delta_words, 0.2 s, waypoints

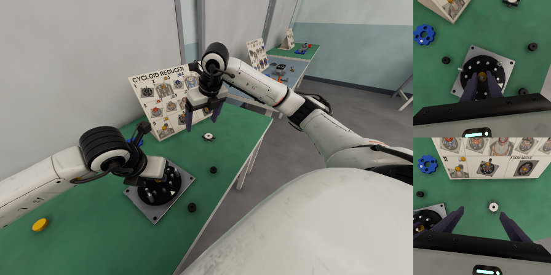R -21 334 454, -16 95 26, 85 0 53, 108. L -163 413 254, 3 93 36, 100 1 -10, 27. Base. Camera 464, 0 67 74, 100 0 0

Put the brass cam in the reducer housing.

L down 5 close 11 B500500500
